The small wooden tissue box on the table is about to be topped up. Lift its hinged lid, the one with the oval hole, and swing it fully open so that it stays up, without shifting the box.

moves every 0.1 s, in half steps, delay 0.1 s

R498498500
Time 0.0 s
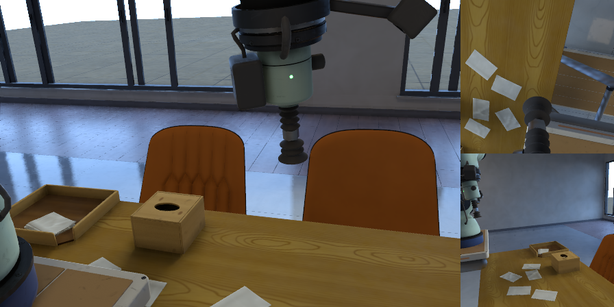C521 R512534331509599509510508401040e438433286

hold
R500494506500500498500
R504488516502500496500e497490518
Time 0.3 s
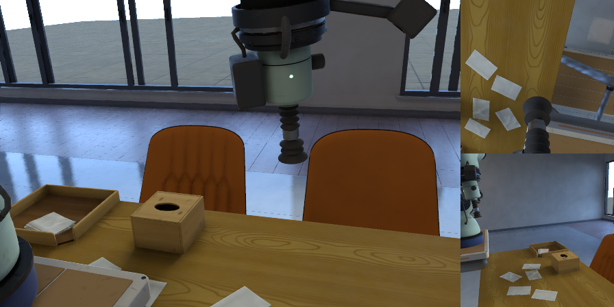C521 R512534332510599509510508401040e438433286

R509482528502500492500e495484530
R511476540502500490500e493480540
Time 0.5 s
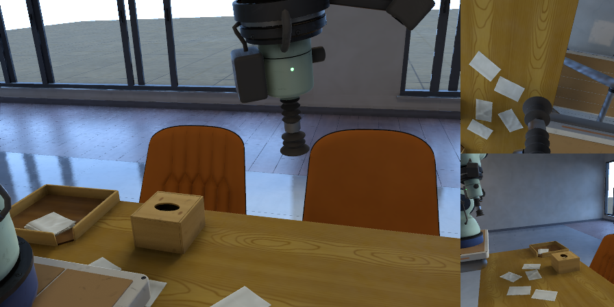C521 R513532334512599509510508401040e438432288

R514472552504500488500e491478550
R514468564504498484500e490474562
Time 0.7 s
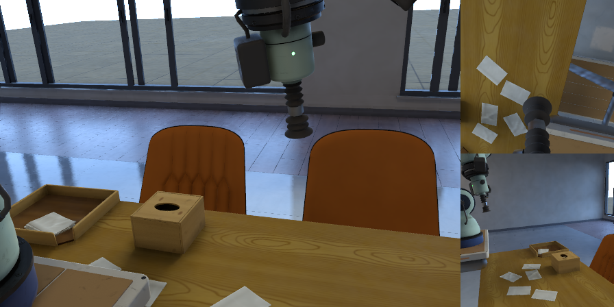C521 R514529339516598510510508401040e437430292

R512468578503496482500e488474574
R511470592505496482500e489474586
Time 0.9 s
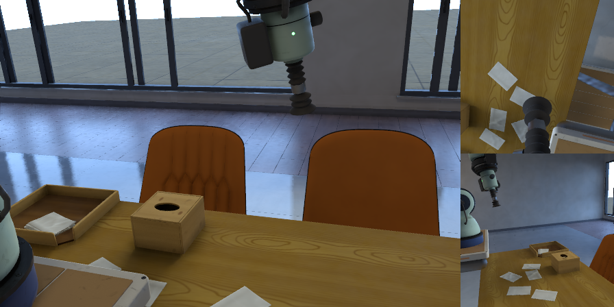C521 R516526347522597511512509401040e436427299

R507474606508496484500e491476596
R504480620508494484500e491480604
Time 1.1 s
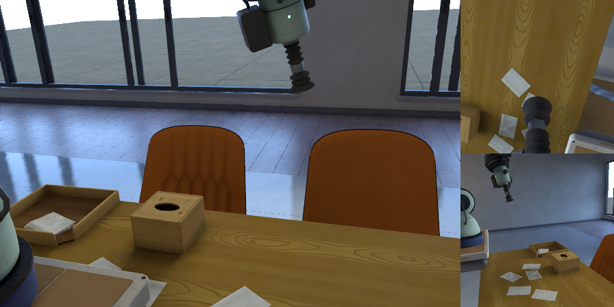C521 R518523357528595513514510401040e435425309

R496490628510492484500e489486612
R488502636512490486500e488492618
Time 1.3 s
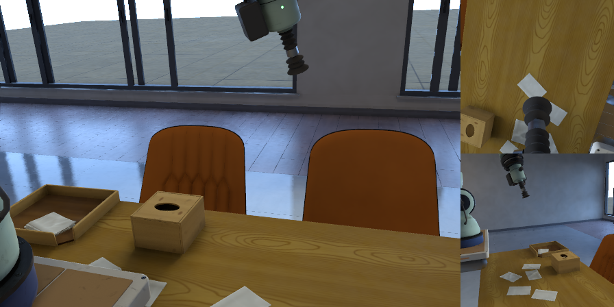C521 R518521371533593517517511402040e434422320

R478516643512488488500
R468532647512488490500
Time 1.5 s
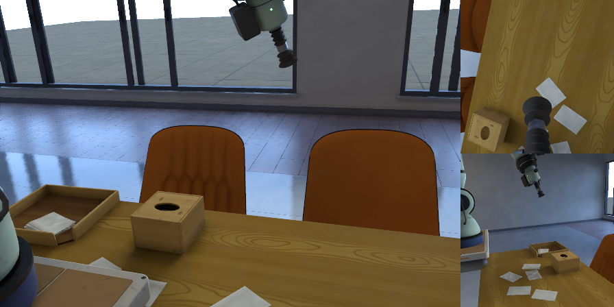C521 R517522387537590522521514403040e433421334

R458550643512488494500
R450566640512488498500
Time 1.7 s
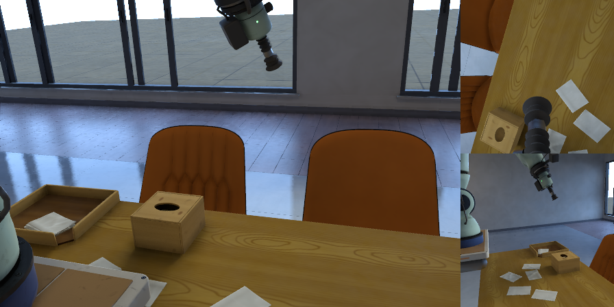C521 R513527403539588527526517405040e432422348

R442580630512490500500
R432592620514490504500
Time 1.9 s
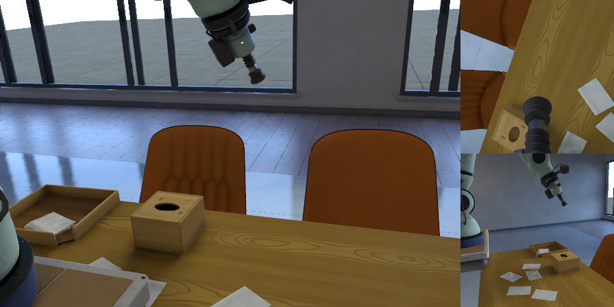C521 R508535419539586532530521407040e431425363

R425600606514490508500
R423606590512494510500
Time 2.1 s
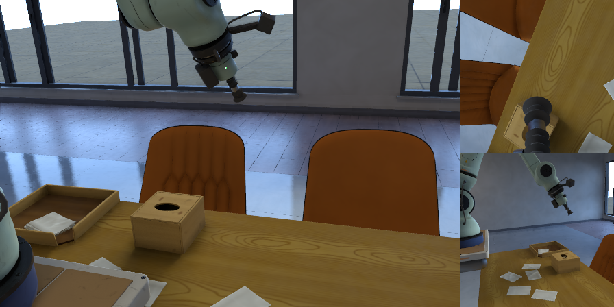C521 R500546432536585538533526409040e431431376

R420610574510496512500
R420608560510496512500
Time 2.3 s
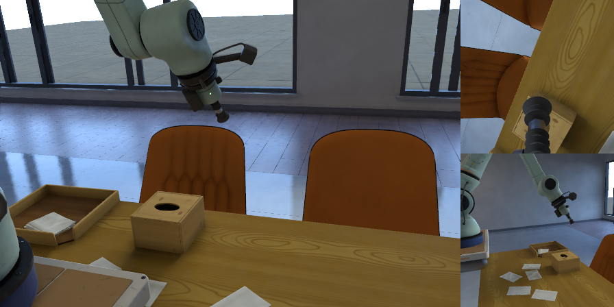C521 R491558441532585542534531411040e431437388

R421604546510498514500e506564580
R423598532508502514500e510562568
